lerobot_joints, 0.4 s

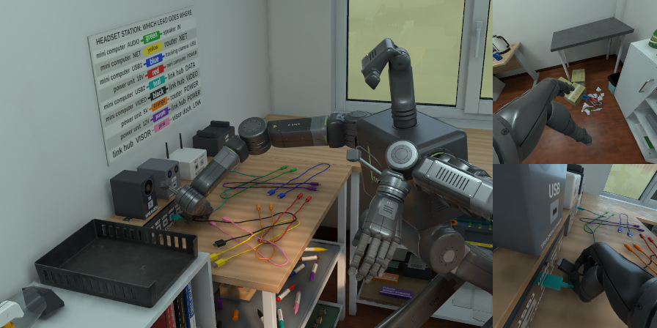R joints 95 37 -113 64 -113 105 -4, 553 -461 7, 20 -42 -89, -76 -63 13, 0, tips 16 40 106, 19 54 108, 7 45 63, -10 43 56, -22 42 51. L joints 148 82 -108 140 -106 101 -62, 397 339 270, 35 -21 -91, -52 -85 0, 96, tips 15 12 123, 21 -106 124, 4 -106 125, -13 -107 122, -28 -104 102. Torso joints 185. Base. Camera 935 1231 907, -31 -87 -38, -93 35 -6
{"right_j1.pos": 94.6, "right_j2.pos": 37.0, "right_j3.pos": -113.3, "right_j4.pos": 63.8, "right_j5.pos": -113.4, "right_j6.pos": 105.0, "right_j7.pos": -3.6, "right_grip.pos": 0, "right_thumb_x.pos": 16.4, "right_thumb_y.pos": 40.1, "right_thumb_z.pos": 105.8, "right_index_x.pos": 18.8, "right_index_y.pos": 54.3, "right_index_z.pos": 108.4, "right_middle_x.pos": 6.5, "right_middle_y.pos": 44.7, "right_middle_z.pos": 62.7, "right_ring_x.pos": -9.7, "right_ring_y.pos": 43.0, "right_ring_z.pos": 55.8, "right_little_x.pos": -22.1, "right_little_y.pos": 42.1, "right_little_z.pos": 50.7, "left_j1.pos": 147.8, "left_j2.pos": 81.6, "left_j3.pos": -108.0, "left_j4.pos": 140.1, "left_j5.pos": -106.1, "left_j6.pos": 100.5, "left_j7.pos": -62.3, "left_grip.pos": 100, "left_thumb_x.pos": 15.1, "left_thumb_y.pos": 12.0, "left_thumb_z.pos": 123.1, "left_index_x.pos": 21.1, "left_index_y.pos": -105.7, "left_index_z.pos": 124.2, "left_middle_x.pos": 4.0, "left_middle_y.pos": -106.3, "left_middle_z.pos": 125.3, "left_ring_x.pos": -12.5, "left_ring_y.pos": -106.9, "left_ring_z.pos": 121.6, "left_little_x.pos": -28.1, "left_little_y.pos": -104.4, "left_little_z.pos": 102.2, "t1.pos": 184.9, "forward.pos": 0.0, "left.pos": 0.0, "turn_left.pos": 0.0}

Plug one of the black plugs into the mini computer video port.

{"right_j1.pos": 94.7, "right_j2.pos": 37.0, "right_j3.pos": -113.2, "right_j4.pos": 63.4, "right_j5.pos": -113.4, "right_j6.pos": 104.9, "right_j7.pos": -4.0, "right_grip.pos": 0, "right_thumb_x.pos": 22.5, "right_thumb_y.pos": 66.7, "right_thumb_z.pos": 83.3, "right_index_x.pos": 25.9, "right_index_y.pos": 25.9, "right_index_z.pos": 82.3, "right_middle_x.pos": 6.5, "right_middle_y.pos": 44.7, "right_middle_z.pos": 62.6, "right_ring_x.pos": -9.9, "right_ring_y.pos": 42.3, "right_ring_z.pos": 56.1, "right_little_x.pos": -21.5, "right_little_y.pos": 41.3, "right_little_z.pos": 51.4, "left_j1.pos": 147.7, "left_j2.pos": 81.6, "left_j3.pos": -108.1, "left_j4.pos": 140.1, "left_j5.pos": -106.1, "left_j6.pos": 100.5, "left_j7.pos": -62.3, "left_grip.pos": 100, "left_thumb_x.pos": 15.1, "left_thumb_y.pos": 12.0, "left_thumb_z.pos": 123.1, "left_index_x.pos": 21.1, "left_index_y.pos": -105.7, "left_index_z.pos": 124.2, "left_middle_x.pos": 4.0, "left_middle_y.pos": -106.2, "left_middle_z.pos": 125.3, "left_ring_x.pos": -12.5, "left_ring_y.pos": -106.9, "left_ring_z.pos": 121.6, "left_little_x.pos": -28.1, "left_little_y.pos": -104.4, "left_little_z.pos": 102.2, "t1.pos": 184.9, "forward.pos": 0.0, "left.pos": 0.0, "turn_left.pos": 0.0}
